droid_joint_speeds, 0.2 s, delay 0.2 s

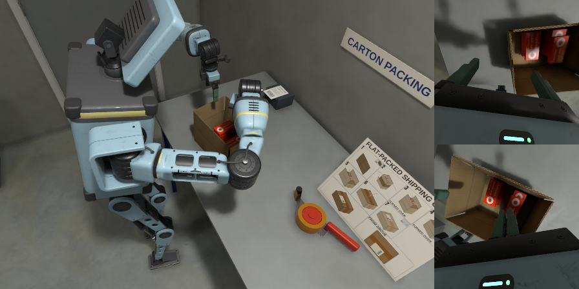R joints 97 26 -78 99 91 -80 17, 460 -22 240, 5 34 -94, 82 -55 -15, 4. L joints 100 44 -81 120 91 -96 77, 390 168 239, 6 -2 -100, 2 -100 2, 108. Torso joints 505. Base. Camera 100 -816 1066, 20 62 -76, 96 -29 2

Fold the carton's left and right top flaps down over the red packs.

[-0.63, 0.31, 0.79, -0.38, 0.46, -0.34, -2.07, 1.00, 0.02, -0.23, -0.01, -0.17, 0.06, -0.04, 0.47, 0.02, -0.001, 0.000, 0.000, 0.00]
